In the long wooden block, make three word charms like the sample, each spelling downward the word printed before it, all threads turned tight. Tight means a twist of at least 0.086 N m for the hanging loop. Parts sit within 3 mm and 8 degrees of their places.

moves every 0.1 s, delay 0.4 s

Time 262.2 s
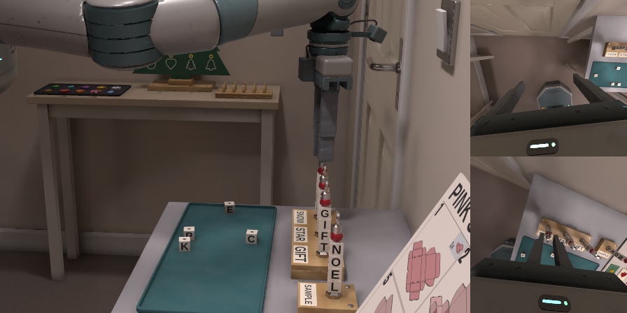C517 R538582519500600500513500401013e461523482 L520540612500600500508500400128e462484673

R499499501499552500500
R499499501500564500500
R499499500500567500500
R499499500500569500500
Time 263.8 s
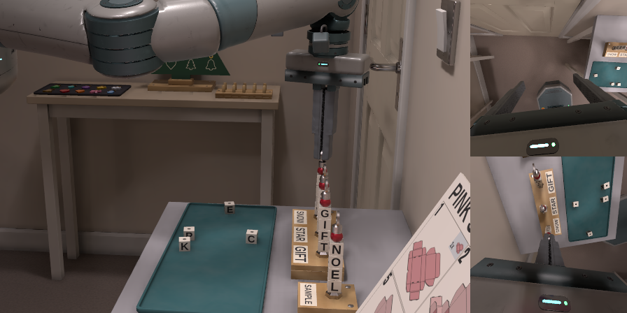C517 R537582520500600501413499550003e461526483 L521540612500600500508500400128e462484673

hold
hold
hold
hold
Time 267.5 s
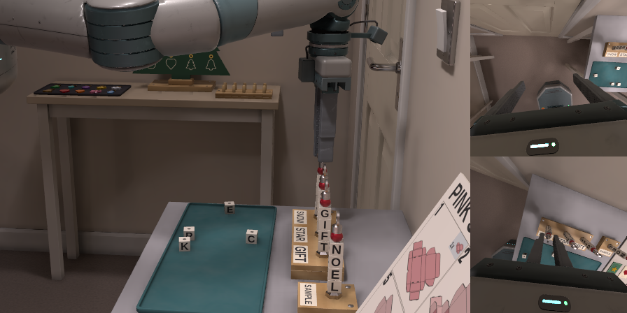C517 R538582520500600500511500401024e461523483 L520540612500600500508500400128e462484673

hold
hold
hold
R499499500500512500500
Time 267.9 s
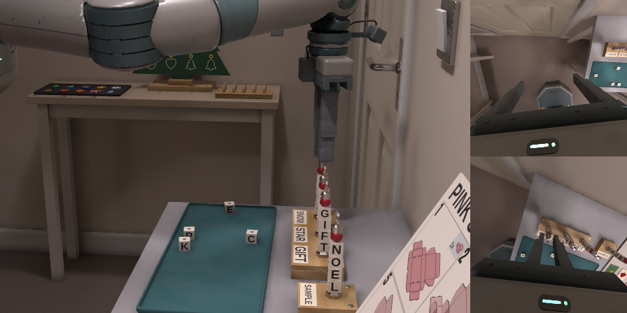C517 R538582520500600500514500401023e461523483 L520540612500600500508500400128e462484673

R499499500500533500500
R499499500500553500500
R498499501499564500500
R498499501499568500500
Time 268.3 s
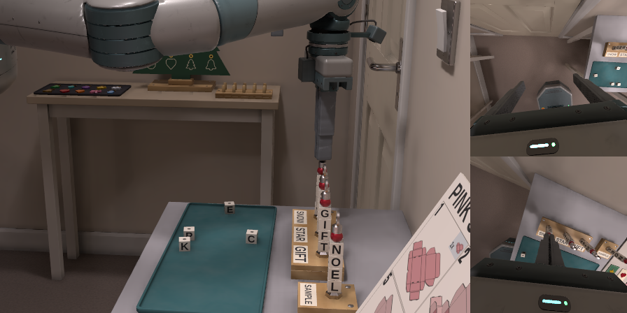C517 R537582520500600500514500401003e461523482 L520540612500600500508500400128e462484673

R499499501499569500500
R499499501500569500500
R499499501500569500500
R499499501499569500500
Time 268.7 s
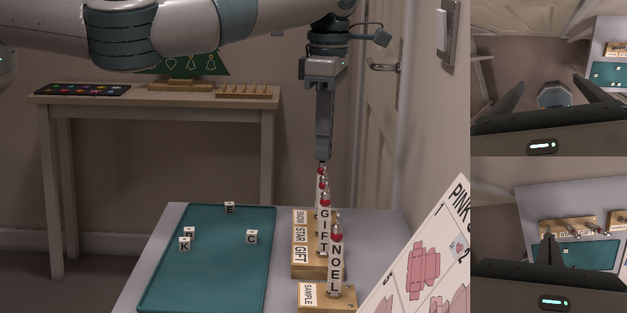C517 R537582520500600500458500409003e461524482 L520540612500600500508500400128e462484673

R499499501499569500500
R499498500499569500500
R498498500499569500500
R498498500499569500500
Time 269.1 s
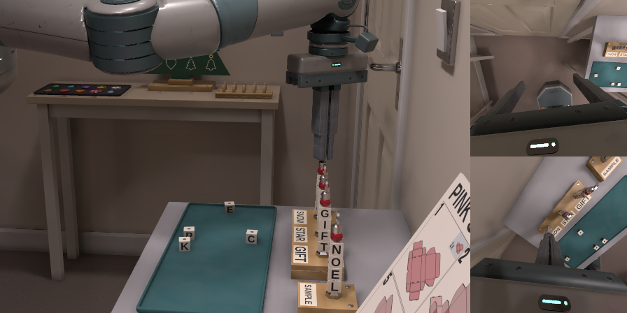C517 R538582520500600501406500465003e461525483 L520540612500600500508500400128e462484673

R498498500499569500500
R498498500499569500500
R499498501499569500500
R499499501499557500500
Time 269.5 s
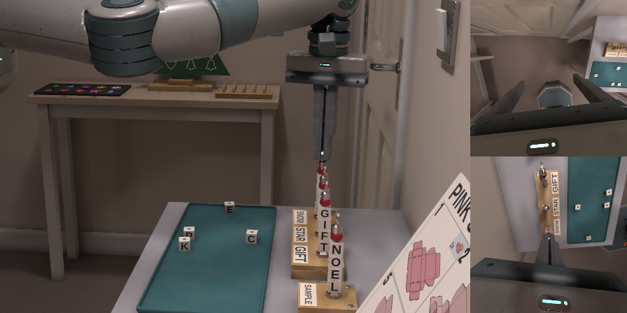C517 R538582520499600500409499541003e461526483 L521540612500600500508500400128e462484673

R499499501499537500500
hold
hold
hold
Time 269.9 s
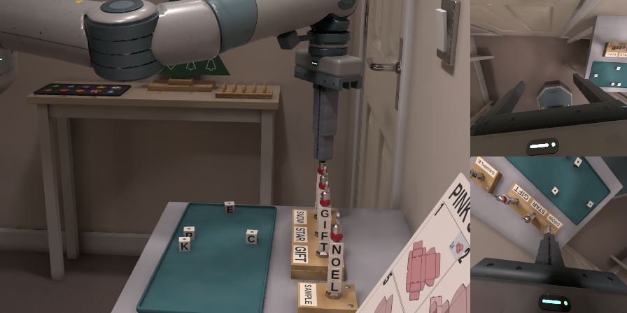C517 R538582520500600501465499594003e461527483 L521540612500600500508500400128e462484673

hold
R498498500500500500521
hold
hold
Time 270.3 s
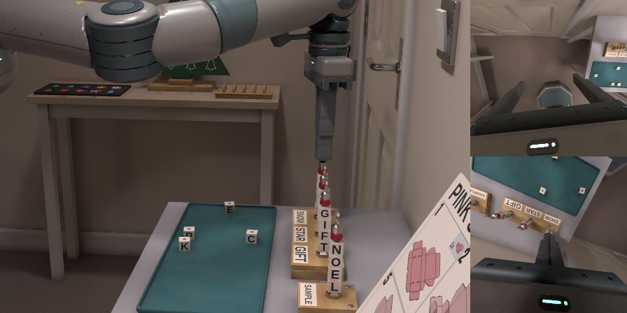C517 R538582520500600500487500599003e461528483 L520540612500600500508500400128e462484673

hold
R499499502500496500500
R499499502500476500500
R499499501500454500500
R499498501500436499500
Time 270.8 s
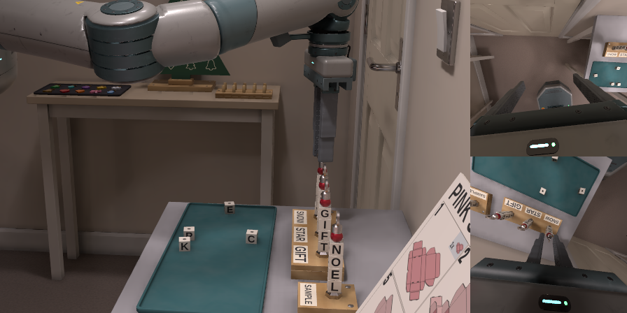C517 R537582519500600500487500599024e461528483 L520540612500600500508500400128e462484673

R499498500500429499500
R498499501500427500500
R499499501500427500500
R499499502500427500500
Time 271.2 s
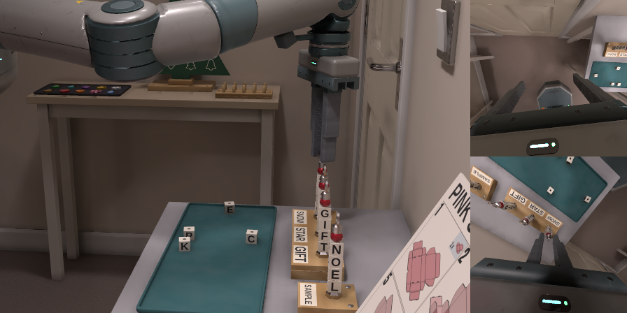C517 R538582520499600500458500591024e461527483 L521540612500600500508500400128e462484673

R499498501500426500500
R498498501500426500500
R498498500500426500500
R499499501500427500500
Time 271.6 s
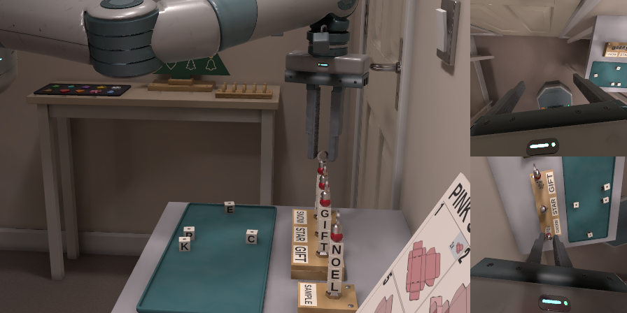C517 R537582520500600500409500540024e461526483 L520540612500600500508500400128e462484673

R499499501500427500500
R499499501500426500500
R499498501500428500500
R499498501500440500500
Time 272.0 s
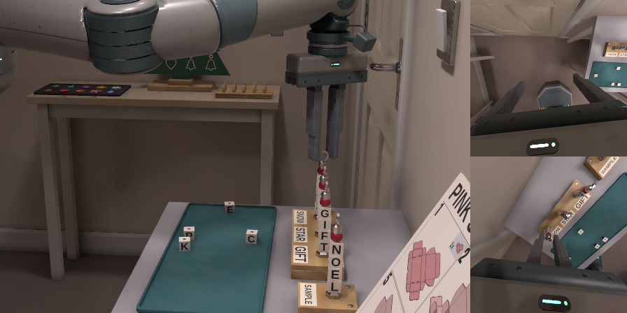C517 R537582520500600500414500450024e461525483 L520540612500600500508500400128e462484673

R499498501500454500500
R498498501500471500500
R498499501500483500500
hold
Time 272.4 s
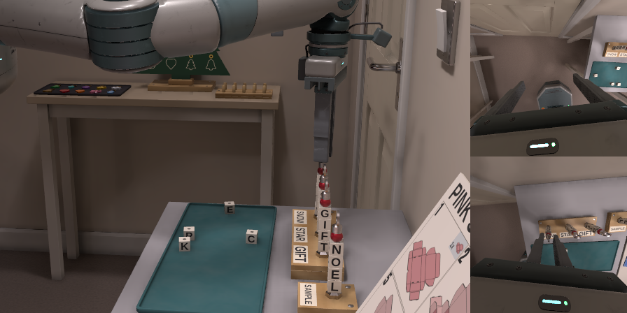C517 R538582520500600500478500402024e461524483 L521540612500600500508500400128e462484673

hold
hold
R499498500500500500476
hold
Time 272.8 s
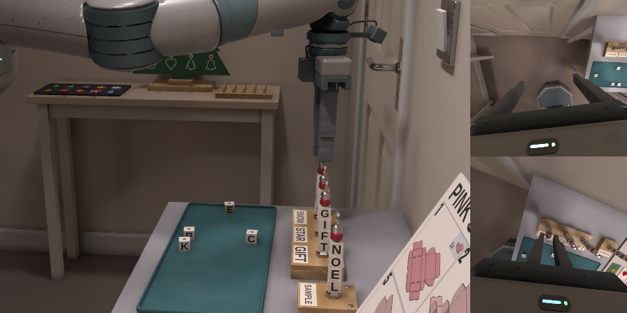C517 R537582520500600500513500401024e461524482 L520540612500600500508500400128e462484673

hold
R499498501
R499498501500504499500
R499498501499522499500
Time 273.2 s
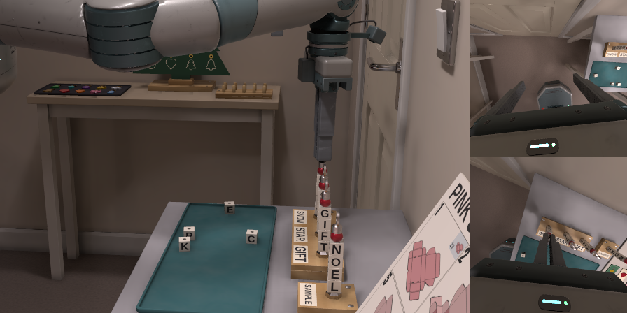C517 R537582520500600500514500401002e461524482 L520540612500600500508500400128e462484673

R499498501499543500500
R499498501499560500500
R499498501500566500500
R499498501499568499500
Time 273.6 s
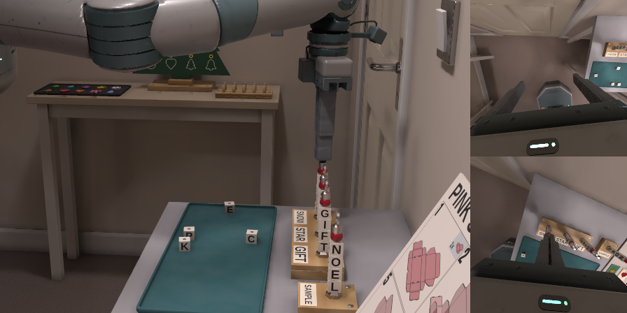C517 R537582520500600500512500401003e461524482 L521540612500600500508500400128e462484673

R499498500499569499500
R499498500499569499500
R499498500499569499500
R499499500499569500500
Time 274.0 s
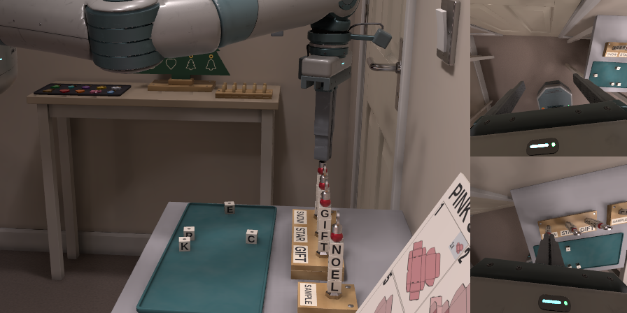C517 R537582520499600500450500413003e461524483 L521540612500600500508500400128e462484673

R499499500499569500500
R499499500499569500500
R498499500499569500500
R498499500499569500500
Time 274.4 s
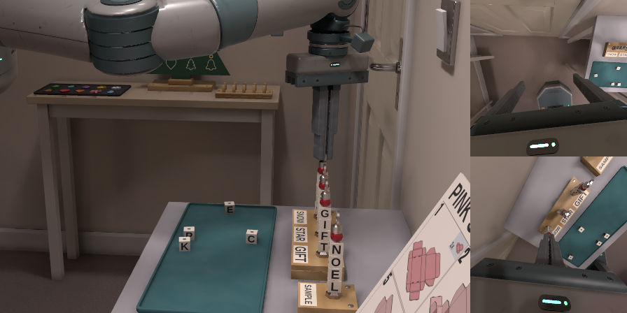C517 R537582520500600501403500474003e461525483 L520540612500600500508500400128e462484673

R498499500499569500500
R498498500499569500500
R498498501499566501500
R498498501499548501500
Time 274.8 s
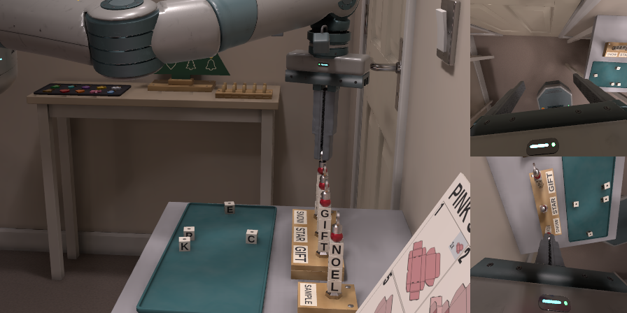C517 R538582520500600501413499550003e461526483 L521540612500600500508500400128e462484673

hold
hold
hold
hold
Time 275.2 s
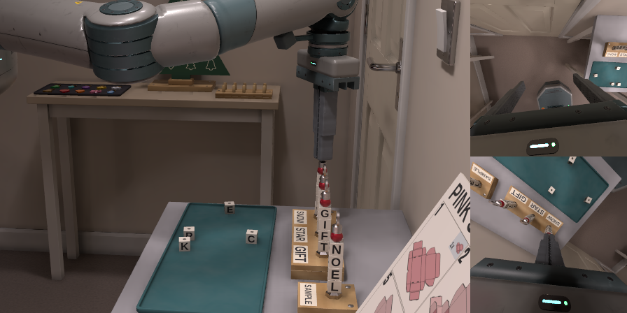C517 R538582520500600501472499596003e461528483 L521540612500600500508500400128e462484673

hold
R498498501499500500521
hold
hold
R499499501
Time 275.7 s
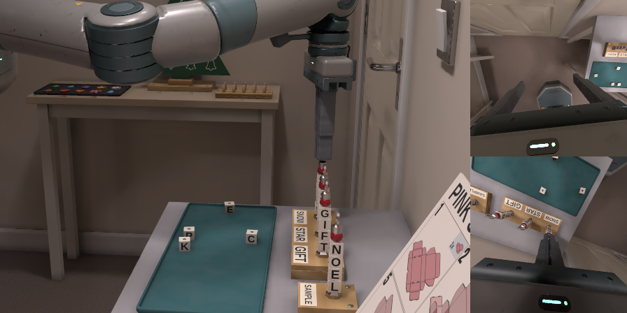C517 R538582520500600500486500599003e461528483 L521540612500600500508500400128e462484673

R499499501500488500500
R499499501500465500500
R499499501500444500500
R499498501500432500500
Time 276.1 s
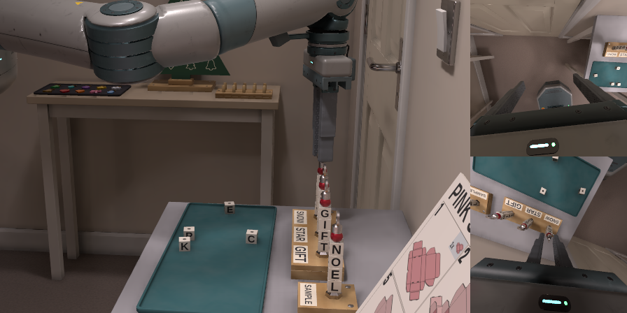C517 R537582520500600500486500599024e461528483 L520540612500600500508500400128e462484673

R499499500500428500500
R499499500500427500500
R499499501500426500500
R499498501500426500500
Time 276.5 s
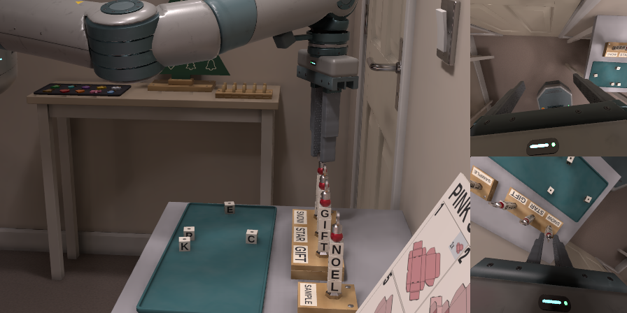C517 R537582520500600500458500591024e461527483 L521540612500600500508500400128e462484673

R498498501500426500500
R498498501500427500500
R498498501500427500500
R499499501500426500500
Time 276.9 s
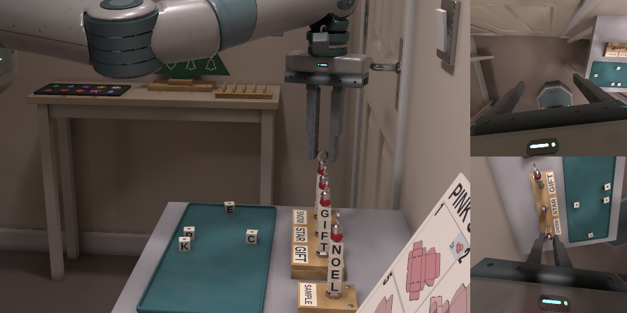C517 R538582519500600500405500531024e461526483 L520540612500600500508500400128e462484673

R499499501500426500500
R499499501500426500500
R499498501500434500500
R499498501500447500500
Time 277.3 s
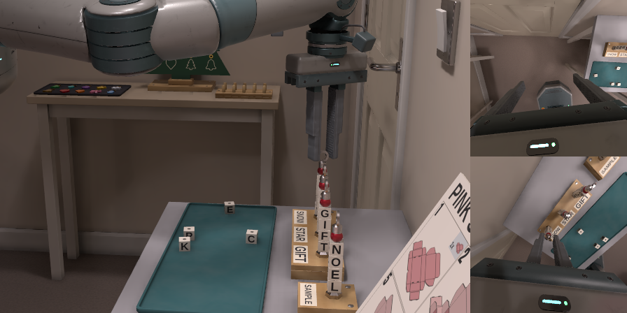C517 R537582520500600500413500450024e461525482 L520540612500600500508500400128e462484673

R499498501500463500500
R499499501499478500500
R499499501499488500500
hold
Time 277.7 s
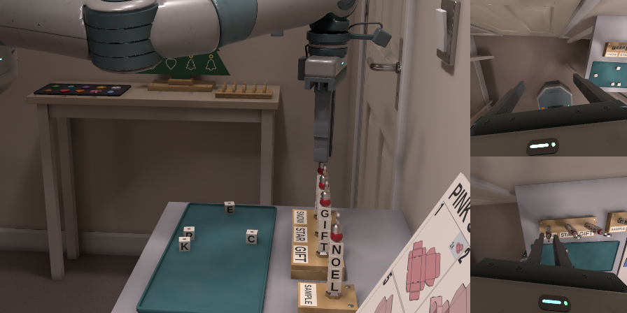C517 R537582520500600500478500402024e461524482 L521540612500600500508500400128e462484673

hold
hold
R498498500500500500476
hold
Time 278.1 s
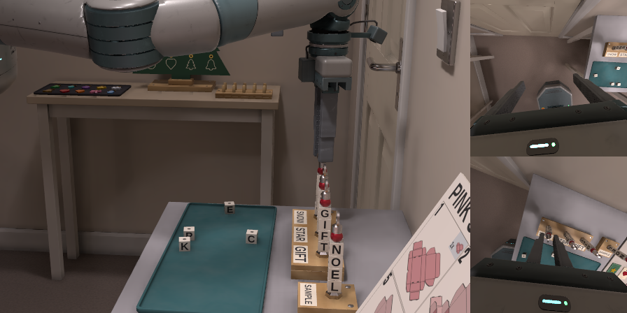C517 R538582520500600500512500401024e461524483 L520540612500600500508500400128e462484673

hold
hold
R499498501500512500500
R499498501500533500500
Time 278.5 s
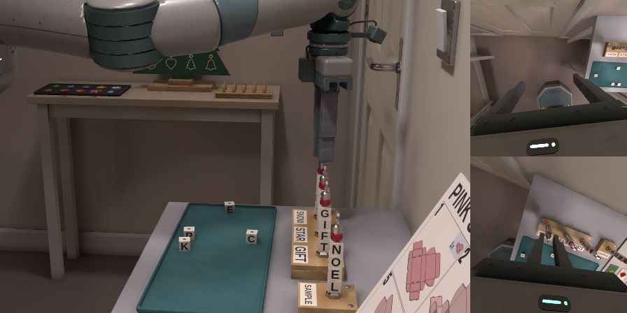C517 R538582520500600500514500401010e461524483 L520540612500600500508500400128e462484673

R499498501500553500500
R499498501499564500500
R499498501499568500500
R499498501499569499500
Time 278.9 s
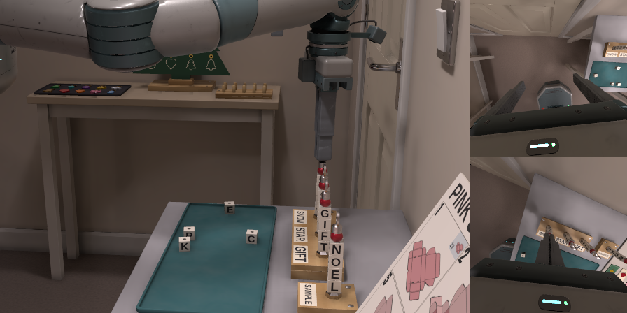C517 R537582520500600500512500401003e461524482 L521540612500600500508500400128e462484673

R498498501499569499500
R498499500499569499500
R499499500500569500500
R499499500500570500500
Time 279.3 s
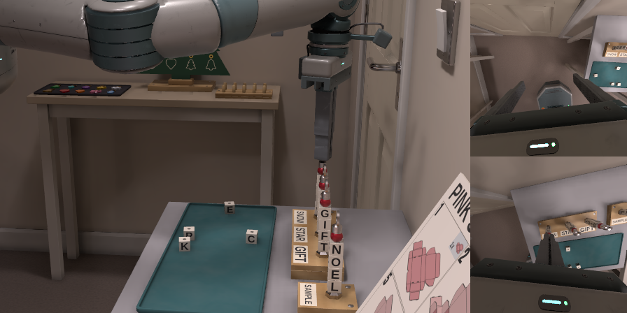C517 R538582520499600500450500413003e461524483 L520540612500600500508500400128e462484673

R499499500499570500500
R499499501499570500500e501500503
R499499501499569500500
R498498500499569500500
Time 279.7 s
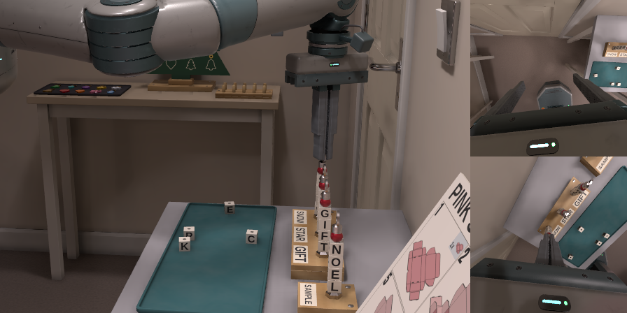C517 R537582520500600500403500474003e461525483 L520540612500600500508500400128e462484673

R498498500499569500500
R498498500499569500500
R498498501499569500500
R498498501499569500500
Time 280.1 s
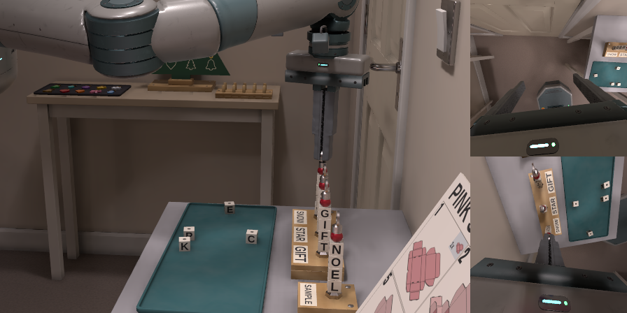C517 R538582520500600501414499551003e461526483 L521540612500600500508500400128e462484673

R499498501499570500500
R499498501500570500500
R499498501500570500500
R499498501500569500500
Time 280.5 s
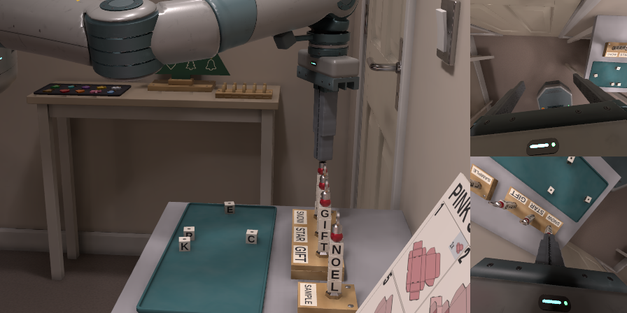C517 R538582520500600501475500597003e461527483 L521540612500600500508500400128e462484673

R499498501500569500500
R499498501500569500500
R499498501500563500500
R498498501499553500500
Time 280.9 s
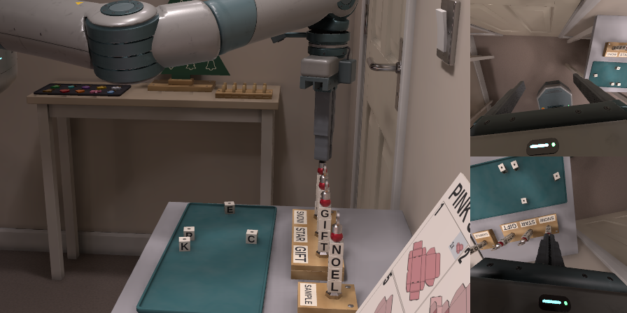C517 R537582520500600500551500586003e461528483 L520540612500600500508500400128e462484673

R498498500500539500500
R498498500500527500500
R499498500500516500500
hold
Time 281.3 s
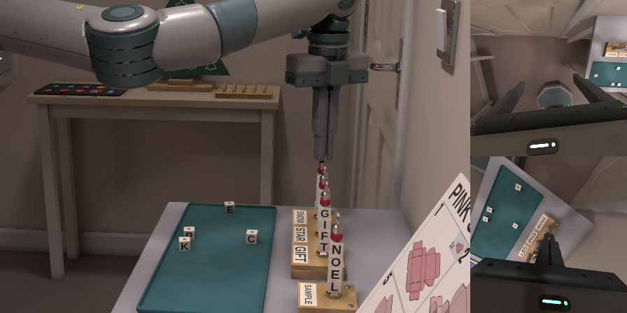C517 R538582520500600500597500526003e461530484 L521540612500600500508500400128e462484673

hold
hold
hold
hold
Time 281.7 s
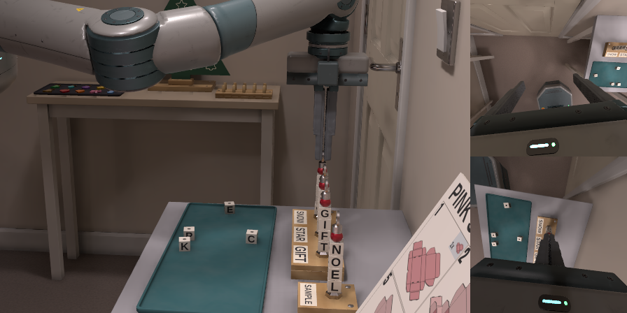C517 R537582520500600500599500489003e461530484 L521540612500600500508500400128e462484673

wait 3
R498497501500496500500
R498497501500492500500
R499497501500492500500
R499498501499495500521
hold
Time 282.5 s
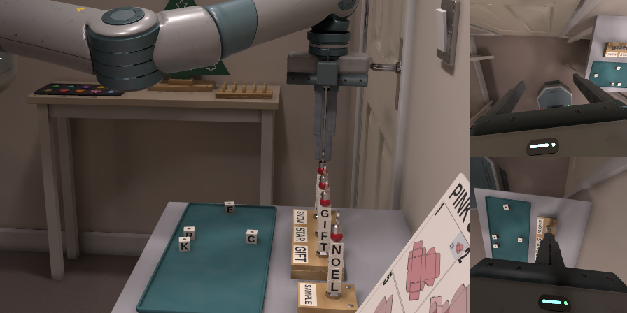C517 R538582520500600500599500487003e461530484 L521540612500600500508500400128e462484673

hold
hold
R498497501
R498488500500499500500
